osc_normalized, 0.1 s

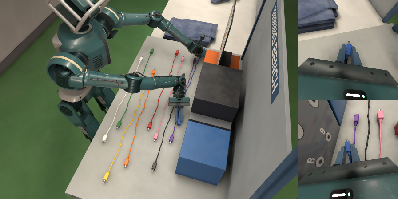R 577 -72 20, 25 -74 -62, -95 -31 -1, 17. L 623 551 17, 37 70 -61, 88 -48 -1, 17. Base. Camera 643 -926 1166, -17 62 -76, 95 30 3

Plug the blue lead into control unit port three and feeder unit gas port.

[-0.007, 0.001, 0.034, 0.000, 0.000, 0.000, 1.00, -0.015, -0.006, 0.032, 0.000, 0.000, 0.000, 1.00, 0.000, 0.000, 0.000]
